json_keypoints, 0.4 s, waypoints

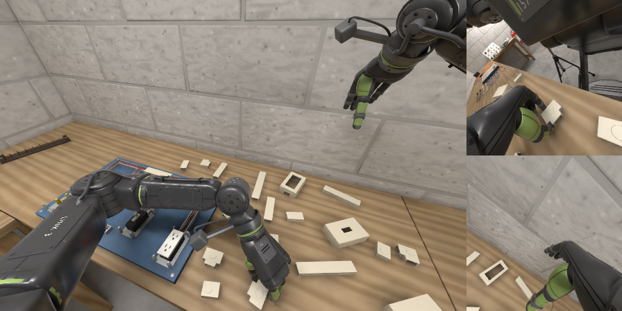R 563 -213 312, 1 0 -100, 98 -19 0, 96, tips 15 -12 123, 21 106 124, 4 106 125, -13 107 122, -28 104 102. L 264 -29 18, -4 -4 -100, 65 75 -6, 16, tips 15 -26 125, 15 -69 126, 6 -43 74, -10 -40 66, -22 -39 60. Base. Camera 109 13 491, 79 13 -60, 16 -99 0
{"right": {"points": [562.0, -213.2, 431.8, 505.7, -201.9, 311.5, 619.6, -223.7, 312.0], "thumb": [14.9, -12.0, 123.1], "index": [21.1, 105.7, 124.2], "middle": [3.9, 106.3, 125.3], "ring": [-12.6, 106.7, 121.6], "little": [-28.2, 104.4, 102.2]}, "left": {"points": [267.9, -23.3, 137.4, 275.2, -15.1, 16.6, 251.9, -42.0, 18.6], "thumb": [15.5, -25.5, 124.7], "index": [15.1, -68.8, 125.6], "middle": [6.1, -43.4, 74.3], "ring": [-9.8, -40.0, 66.0], "little": [-21.6, -38.6, 59.8]}, "base": [0.0, 0.0, 0.000]}

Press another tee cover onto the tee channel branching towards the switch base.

{"right": {"points": [562.0, -213.2, 431.7, 505.7, -201.8, 311.5, 619.6, -223.6, 312.0]}, "left": {"points": [267.7, -23.1, 138.5, 269.9, -20.8, 18.1, 256.8, -35.9, 19.3], "thumb": [15.4, -37.5, 121.7], "index": [16.1, -57.8, 122.6], "middle": [6.1, -43.5, 69.7], "ring": [-9.8, -40.0, 61.3], "little": [-20.5, -39.8, 56.4]}, "base": [-0.1, 0.1, 0.000]}
